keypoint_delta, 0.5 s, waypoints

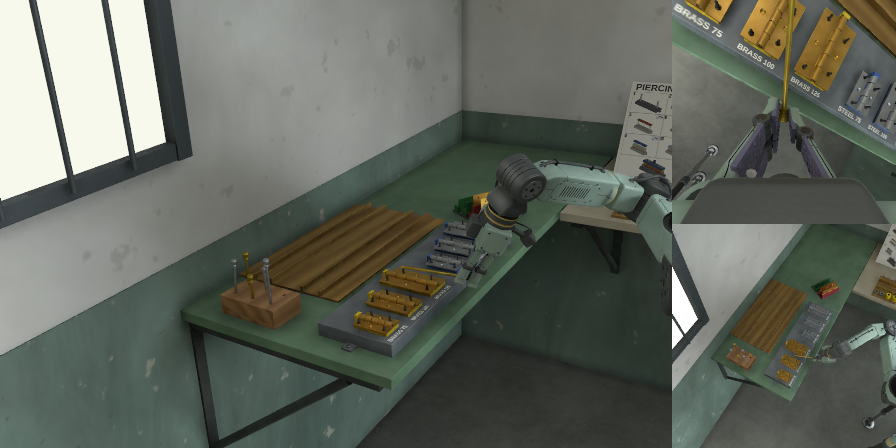R 223 667 1310, -35 90 26, 11 -23 97, 11. Base. Camera 768, -2 38 92, 100 6 0

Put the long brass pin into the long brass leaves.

R559537502518508481540522466 B500500500
